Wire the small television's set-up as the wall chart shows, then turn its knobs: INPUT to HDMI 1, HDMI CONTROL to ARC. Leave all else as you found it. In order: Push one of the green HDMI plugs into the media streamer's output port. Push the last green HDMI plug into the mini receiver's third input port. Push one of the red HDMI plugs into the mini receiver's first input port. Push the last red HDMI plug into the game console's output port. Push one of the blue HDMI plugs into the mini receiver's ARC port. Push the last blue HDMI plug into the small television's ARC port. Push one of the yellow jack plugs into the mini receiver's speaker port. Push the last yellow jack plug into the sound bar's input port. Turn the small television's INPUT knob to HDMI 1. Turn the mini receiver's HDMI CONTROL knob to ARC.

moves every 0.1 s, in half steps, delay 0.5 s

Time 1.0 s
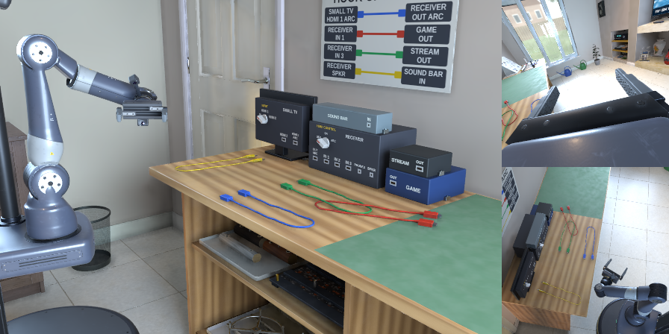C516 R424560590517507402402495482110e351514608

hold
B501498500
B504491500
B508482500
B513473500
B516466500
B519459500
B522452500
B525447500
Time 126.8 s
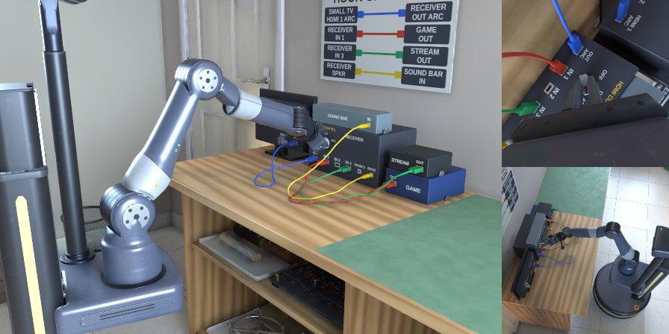C516 R557594651543546578458434562013e466530565

hold
R492502505504496502500
hold
hold
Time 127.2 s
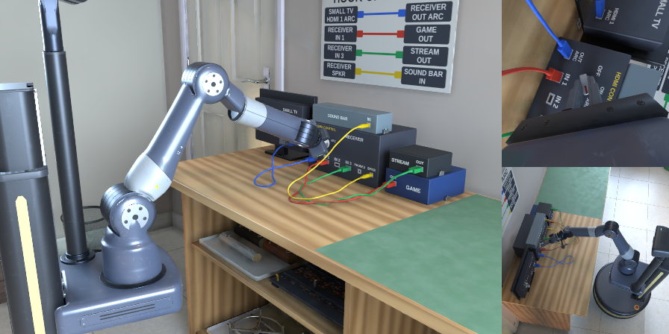C516 R557594651537534587470416545013e470532564

R492502505504496502513
hold
hold
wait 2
R499498498500498500500
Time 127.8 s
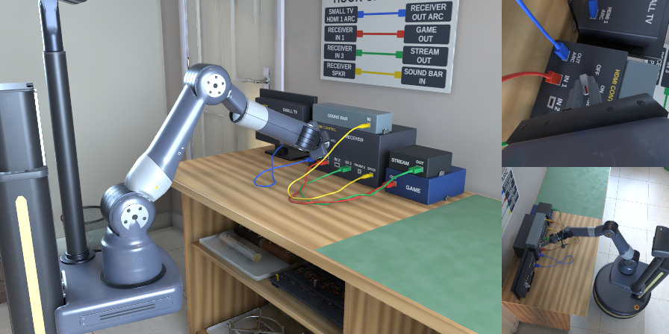C516 R557594651536530588473413541013e472533564

hold
hold
hold
R495498496
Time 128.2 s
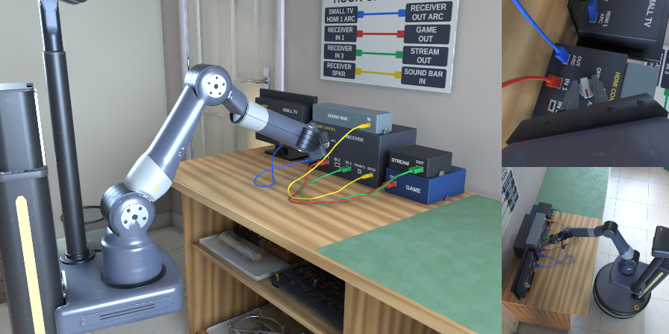C516 R556594652534530589473412539026e472533565

R493496493
R485494481
R474490467499500498534
R457484456494500494500
R446476449487500492500
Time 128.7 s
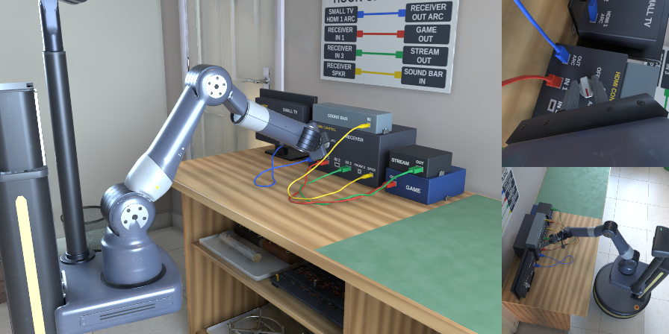C516 R556594652534530589473412539026e472534565

R433468445480500487500
R429462446475500483500
R433464453475500483500
R444470462480500487500
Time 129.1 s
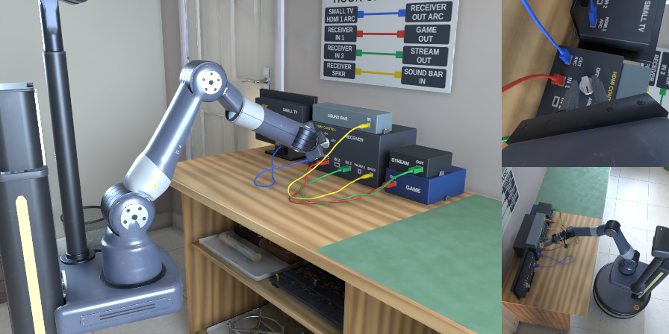C516 R552593647534530589472413540031e469531562

R466482477487500492500
R483490489
R495498496
hold
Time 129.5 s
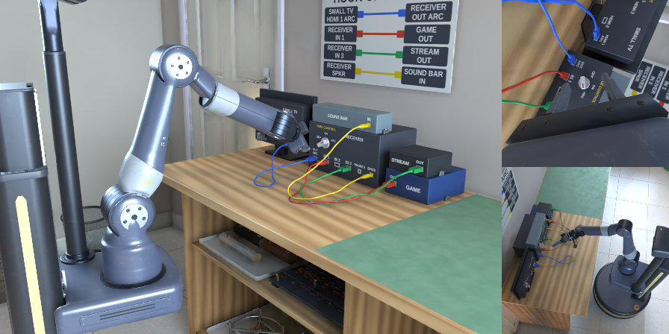C516 R538586635538540584463424553060e453521554

hold
R499498498
hold
hold
